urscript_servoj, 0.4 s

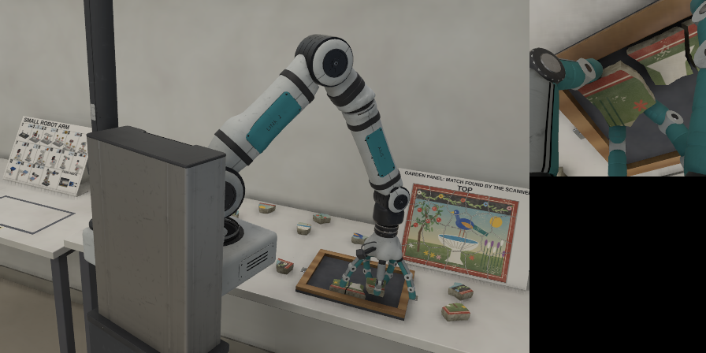R joints 31 36 115 0 30 -55, 464 -240 59, -1 1 -100, 91 41 -1, 53, tips 0 -35 146, 89 -29 145, 19 28 146, -21 28 147, -89 -29 145. Torso joints 715. Base. Camera -648 -639 746, 77 55 -33, 59 -80 5
servoj([0.5368, 0.6311, 1.9987, 0.0009, 0.5230, -0.9603])
rq_move(170)
set_thumb([0.000, -0.035, 0.146])
set_index([0.089, -0.029, 0.145])
set_middle([0.019, 0.028, 0.146])
set_ring([-0.021, 0.028, 0.147])
set_little([-0.089, -0.029, 0.145])
set_torso([0.715])
set_base([0.000, 0.000, 0.0000])

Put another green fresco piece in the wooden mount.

servoj([0.5318, 0.6475, 2.0009, -0.0080, 0.4975, -0.9387])
rq_move(193)
set_thumb([0.000, -0.026, 0.143])
set_middle([0.017, 0.021, 0.144])
set_ring([-0.017, 0.019, 0.144])
set_base([0.000, 0.000, 0.0005])
